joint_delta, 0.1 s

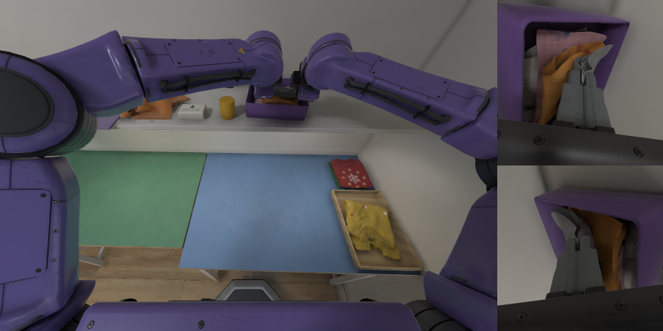R joints 121 41 80 97 -86 -82 -1, 649 -158 492, 78 -1 -62, -62 8 -78, 3. L joints 136 2 57 73 -66 -58 -7, 659 -54 493, 77 -13 -62, 62 -2 78, 4. Torso joints 789. Base. Head 0 50. Camera 127 0 741, 64 0 -77, 0 -100 0

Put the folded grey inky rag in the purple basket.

R502500499501507496501502 L501500501502505496499502 B500500500
